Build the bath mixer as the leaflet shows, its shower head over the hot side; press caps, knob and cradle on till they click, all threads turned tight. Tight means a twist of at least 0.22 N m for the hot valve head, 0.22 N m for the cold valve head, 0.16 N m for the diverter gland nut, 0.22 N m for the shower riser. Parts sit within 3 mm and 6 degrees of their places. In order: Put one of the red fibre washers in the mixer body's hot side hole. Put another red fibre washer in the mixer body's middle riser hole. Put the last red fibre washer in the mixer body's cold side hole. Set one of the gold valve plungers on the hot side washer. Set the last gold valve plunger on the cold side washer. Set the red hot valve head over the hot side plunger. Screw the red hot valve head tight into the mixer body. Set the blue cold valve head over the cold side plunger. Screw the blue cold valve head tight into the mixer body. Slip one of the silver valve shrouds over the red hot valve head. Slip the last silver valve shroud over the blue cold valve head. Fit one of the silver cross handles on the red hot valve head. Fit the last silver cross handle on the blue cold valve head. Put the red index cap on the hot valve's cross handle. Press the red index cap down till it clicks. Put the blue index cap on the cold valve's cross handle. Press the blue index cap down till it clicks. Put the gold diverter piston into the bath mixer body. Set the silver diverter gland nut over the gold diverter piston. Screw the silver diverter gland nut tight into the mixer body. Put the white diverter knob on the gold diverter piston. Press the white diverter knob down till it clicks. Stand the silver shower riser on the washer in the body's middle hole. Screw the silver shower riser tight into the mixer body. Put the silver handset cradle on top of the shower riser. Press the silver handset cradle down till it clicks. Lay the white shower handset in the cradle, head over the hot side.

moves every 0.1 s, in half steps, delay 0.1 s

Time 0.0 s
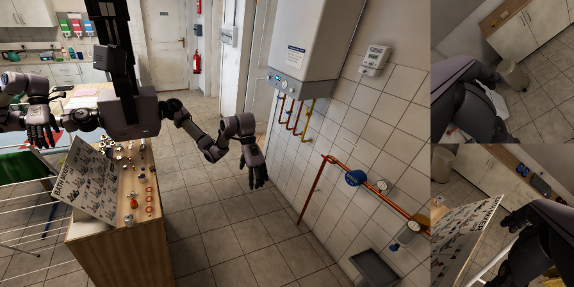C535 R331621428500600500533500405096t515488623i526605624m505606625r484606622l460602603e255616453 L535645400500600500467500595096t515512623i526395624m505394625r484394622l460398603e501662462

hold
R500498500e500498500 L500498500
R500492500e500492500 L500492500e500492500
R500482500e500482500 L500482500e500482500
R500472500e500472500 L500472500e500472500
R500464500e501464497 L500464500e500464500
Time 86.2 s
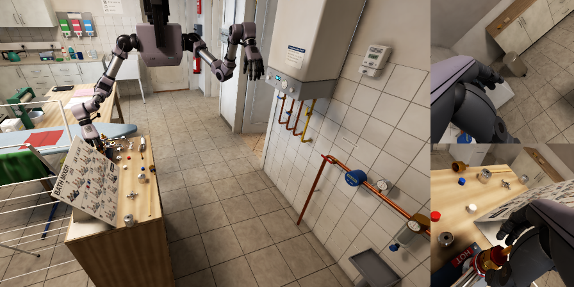C535 R331679492500600500563500423046t515516624i523577625m505578625r489540566l473538559e309627590 L544576520500600500476500597096t515512623i526395624m505394625r484394622l460398603e515593584

hold
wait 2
Rt500501500
Rt500506500i500497500m500498500r500500499
Rt500501500i500499500m500499500r500500501
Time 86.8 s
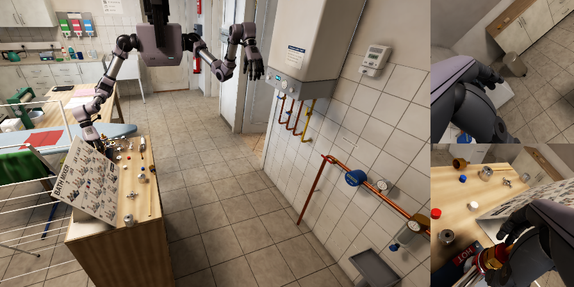C535 R331681492500600500563500423046t515517624i523577625m505578625r489540566l473538559e311628590 L544576520500600500476500597096t515512623i526395624m505394625r484394622l460398603e515593584

Rt500504500i500498500m500498500r500500501
Rt500498500i500501500r500500501
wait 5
R498500499t500503500i500497500m500497500
Rt500505500i500495500m500496500
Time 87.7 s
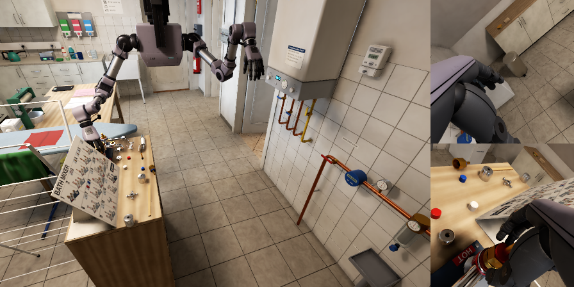C535 R331681492500600500563500423043t515518624i523576625m505575625r489540566l473538559e310628590 L544576520500600500476500597096t515512623i526395624m505394625r484394622l460398603e515593584

Rm500496500
Rt500504500i500495500m500496500
Rt500504500i500495500m500496500
Rt500504500i500495500m500496500
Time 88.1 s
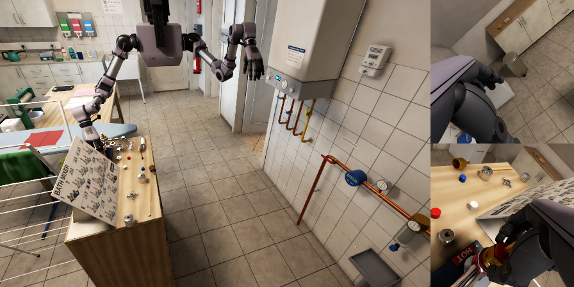C535 R331681492500600500563500423032t515523624i523570625m505570625r489540566l473538559e310628590 L544576520500600500476500597096t515512623i526395624m505394625r484394622l460398603e515593584

Rt500504500i500499500m500496500
Rt500504500m500496501
Rt500501500i500501500m500501500
Rt500505499i500495499m500498499r500500499
Rt501511497i499491498m500495497r500500497l500500498
Rm500494498
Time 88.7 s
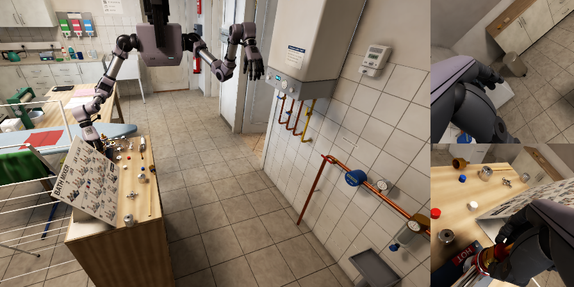C535 R331681492500600500563500423026t515527624i522569625m505568625r489540566l473538559e310628590 L544576520500600500476500597096t515512623i526395624m505394625r484394622l460398603e515593584

R500500500498516499500t501511497m500494498r500500497l500500497
R500498500500540500500m500494498r500500497
R500500500500562500500t501512497i499492498r500500497l500500498
R501500498499578502500t501512497m500493498r500500497l500500498
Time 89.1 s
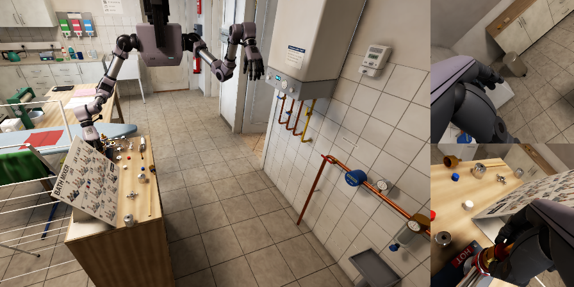C535 R331681492500600500548500412024t515528624i522568625m505567625r489540562l473538556e313631594 L544576520500600500476500597096t515512623i526395624m505394625r484394622l460398603e515593584

R501500498499586502500t501514496i499491498r500500497l500500498
R499500497500588500500m500492498l500501498
R499500497500586500500t502516496i499490498r500501497l500501498
R497500496499586502500m500492497l500501498
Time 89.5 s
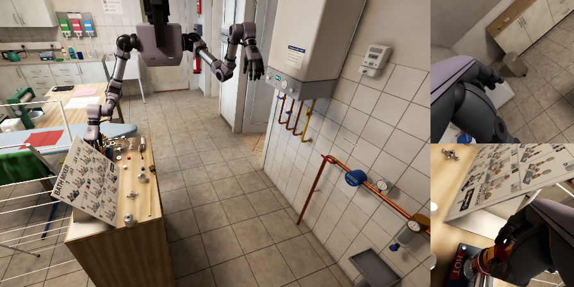C535 R331681491501600500496500400024t515528624i522567625m505566625r489540559l473538554e324637597 L544576520500600500476500597096t515512623i526395624m505394625r484394622l460398603e515593584

R497500496501588503500m500493497l500501498
R497500496501588503500i499492497r500501499
R497500496501586503500
R497500498499586502500
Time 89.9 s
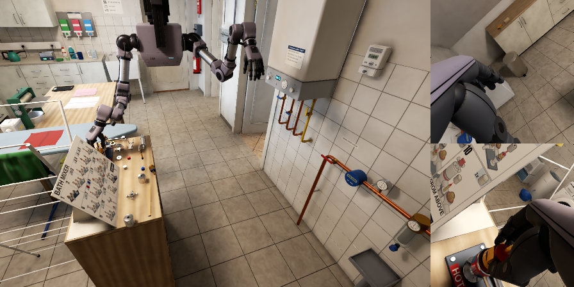C535 R331681491501600500433500426024t515527624i522566625m505565625r488542557l472540552e343639590 L544576520500600500476500597096t515512623i526395624m505394625r484394622l460398603e515593584

R497500498500588500500
R497500498502588501500
R497500498502586501500
R497500498502588501500
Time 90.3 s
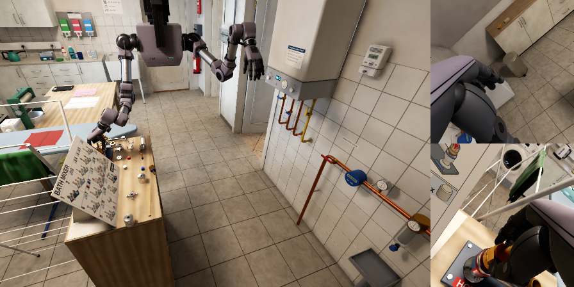C535 R331681491501600500402501480024t515527624i522566625m505565625r488542556l472540551e353635576 L544576520500600500476500597096t515512623i526395624m505394625r484394622l460398603e515593584

R494500499502586501500
R494500499502584501500
R496500500500580500500
R496500500500570500500
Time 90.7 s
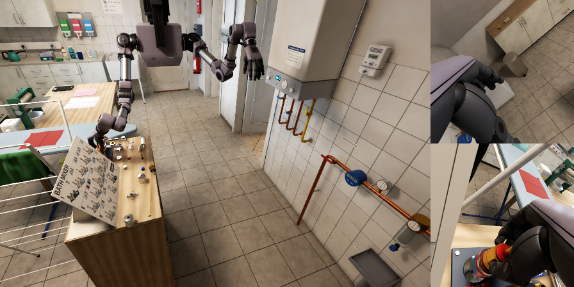C535 R331681491500600499409500541024t514527624i522566625m505566625r488542556l472540551e356625561 L544576520500600500476500597096t515512623i526395624m505394625r484394622l460398603e515593584

R496500500502548501500
R496498500503526499500
R496500500501508498500
R496500500
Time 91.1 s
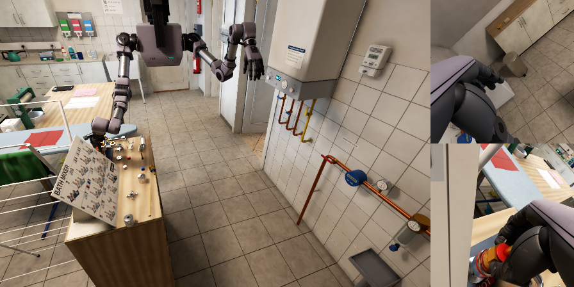C535 R330681491500600500425500566024t514527624i522566625m505566625r488542556l472540551e356619554 L544576520500600500476500597096t515512623i526395624m505394625r484394622l460398603e515593584

Rt504517495i499493499r500501499l500501499
Rt502509498i500497500m500496499r500501500
Rt499500500i500500499m500499500r500499500l500499500
Rt500499500i500500499m500501500r500499501l500499501
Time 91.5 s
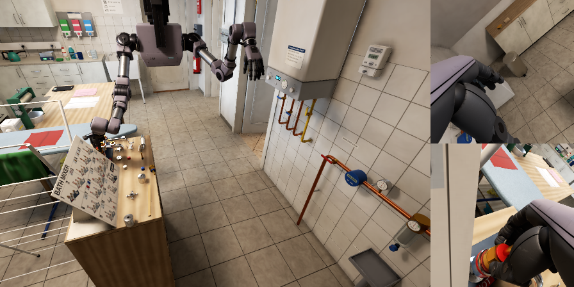C535 R330681491500600500425500566024t514527624i522566625m505566625r488543556l472541551e356619554 L544576520500600500476500597096t515512623i526395624m505394625r484394622l460398603e515593584

Ri500501500
Rt501500500m500501500
Ri500502501m500502500
Rt500496500i500505500m500505500
Rt501491499i501508500m500508500r500499504l500499504
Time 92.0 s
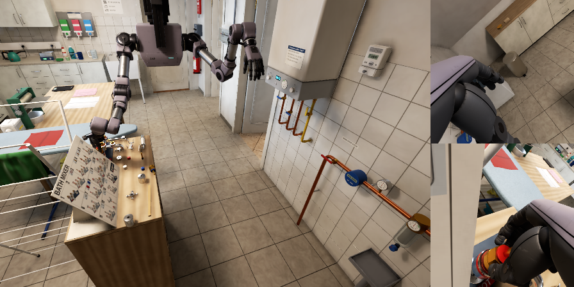C535 R330681491500600500425500566028t514524625i522567625m505568625r488542557l472540552e356619554 L544576520500600500476500597096t515512623i526395624m505394625r484394622l460398603e515593584

Rr500499505
Rt501496500r500499506l500499505
Rr500499506l500499504
hold
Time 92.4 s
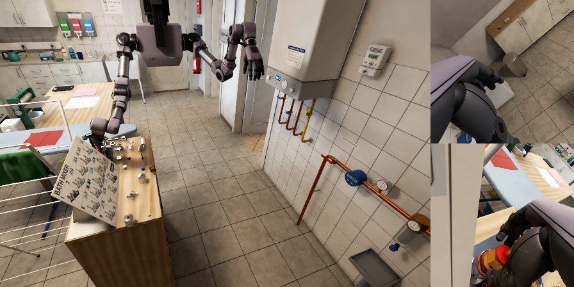C535 R330681491500600500425500566044t515517624i523575625m505575625r489541561l473538556e356619554 L544576520500600500476500597096t515512623i526395624m505394625r484394622l460398603e515593584

Rt500501500l500499502
hold
R500500500500484500500l500500501
R501500498500456500500
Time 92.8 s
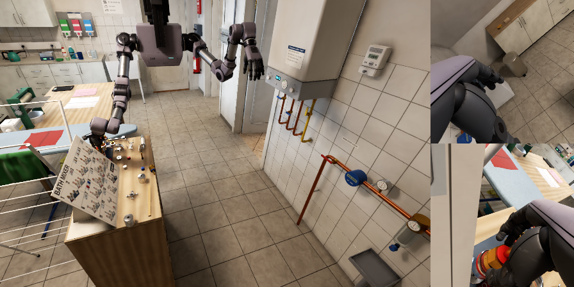C535 R330681491500600500425500566043t515518624i523575625m505576625r489540566l473537559e356619554 L544576520500600500476500597096t515512623i526395624m505394625r484394622l460398603e515593584

R502502501500430500500
R503502499500414500500
R503500499500406500500
R503500499498402499500
